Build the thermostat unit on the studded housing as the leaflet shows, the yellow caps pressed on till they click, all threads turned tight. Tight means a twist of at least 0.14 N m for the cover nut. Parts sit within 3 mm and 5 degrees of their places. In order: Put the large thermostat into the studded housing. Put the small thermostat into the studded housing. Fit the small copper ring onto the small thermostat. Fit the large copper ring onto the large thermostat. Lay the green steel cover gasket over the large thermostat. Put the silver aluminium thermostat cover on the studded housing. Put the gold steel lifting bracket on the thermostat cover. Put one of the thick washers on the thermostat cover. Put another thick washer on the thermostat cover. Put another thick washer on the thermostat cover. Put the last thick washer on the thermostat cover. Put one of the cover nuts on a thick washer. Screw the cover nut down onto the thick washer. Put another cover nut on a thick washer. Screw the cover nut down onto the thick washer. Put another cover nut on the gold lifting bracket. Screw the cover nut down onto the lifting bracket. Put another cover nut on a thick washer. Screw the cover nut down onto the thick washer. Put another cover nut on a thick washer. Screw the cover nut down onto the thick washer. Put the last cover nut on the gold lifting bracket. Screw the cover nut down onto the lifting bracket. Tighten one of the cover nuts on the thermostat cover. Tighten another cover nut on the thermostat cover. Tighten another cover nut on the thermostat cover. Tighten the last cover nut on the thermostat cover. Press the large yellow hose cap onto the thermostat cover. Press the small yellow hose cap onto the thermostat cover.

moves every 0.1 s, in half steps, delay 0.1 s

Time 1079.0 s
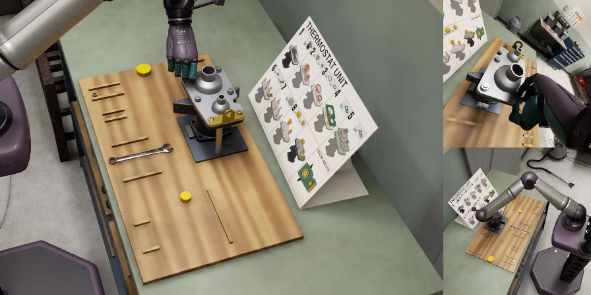C549 R492780555500600500516500401009t518531606i518565608m507543574r490540566l479539559e449680516

R466498487t500499500
R473498491
Ri500498499
hold
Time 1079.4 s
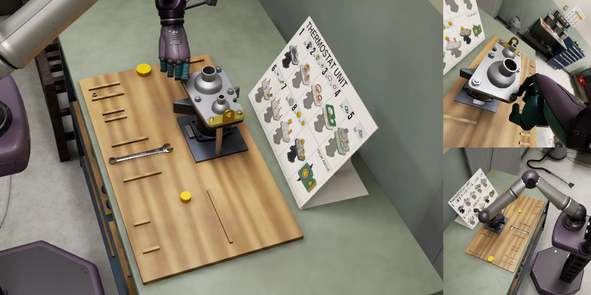C549 R487780554500600500516500401009t518530606i518564608m507543574r490540566l479539559e448678515

hold
R477480503500492500500t500499500i500502500
R451466511500480500500
R413478525500458500500
R391508532500440500500
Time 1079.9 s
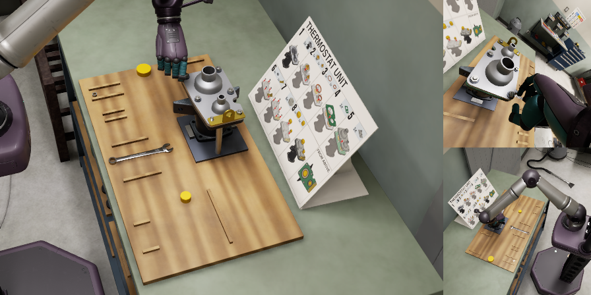C549 R483777555500600500522500402010t518529606i518565608m507543574r490540566l479539559e445673515

R384542536500426500500
R389560533500420500500
R398568530500416500500
R403568527500416500500
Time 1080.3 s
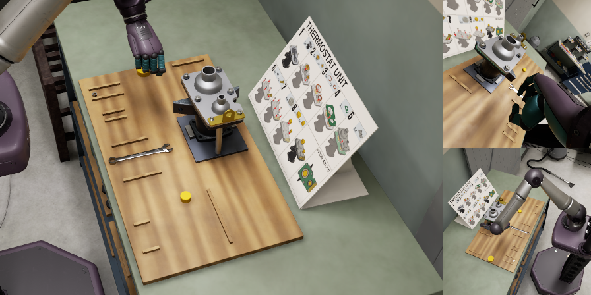C549 R467782561500600500555500416010t518529606i518565608m507543574r490540566l479539559e441671518

R406568527501416501500
R407568525501416501500
R405570525501416501500
R400574527500416500500
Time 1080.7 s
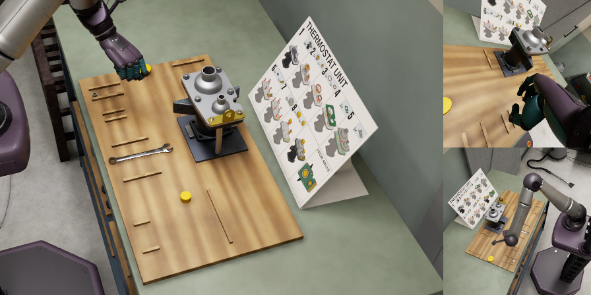C549 R450795566500600500590500457010t518529606i518565608m507543574r490540566l479539559e437673526

R396578529500420500500
R398582530500426500500
R412582524501440501500
R431576518501458501500
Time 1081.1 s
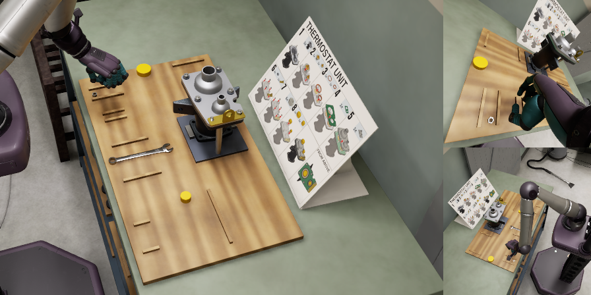C549 R435806571500600499600500496010t518529606i518565608m507543574r490540566l479539559e434678535

R458552510501476501500
hold
hold
hold
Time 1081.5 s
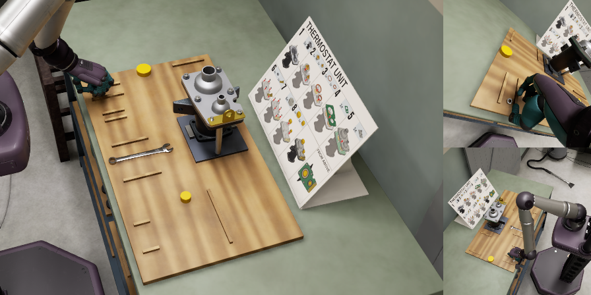C549 R426816574500600500599500515010t518529606i518565608m507543574r490540566l479539559e433687543

hold
R497512506501490499500
R496526510501480499500
R496534510501478499500
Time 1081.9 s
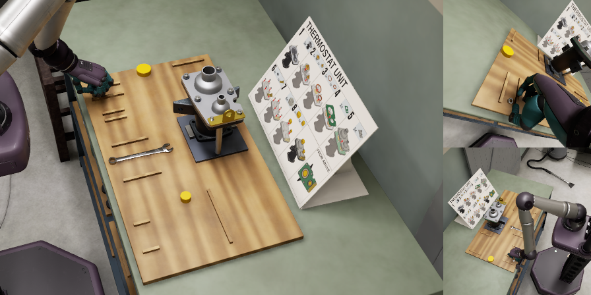C549 R426818574500600500598500520010t518529606i518565608m507543574r490540566l479539559e433688544

R497532506501484499500
R499520501
hold
R499502499
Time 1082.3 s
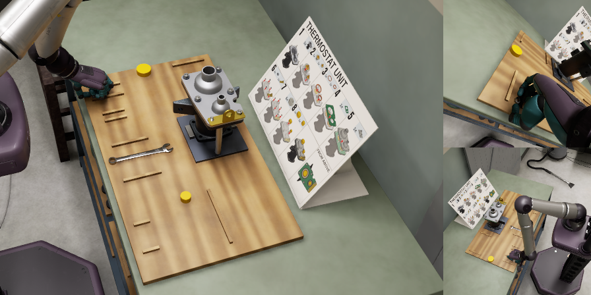C549 R426822575500600500596499527010t518529606i518565607m507543574r490540566l479539559e433692545

Rt500505501i500496501
hold
hold
Rt500503500i500495500
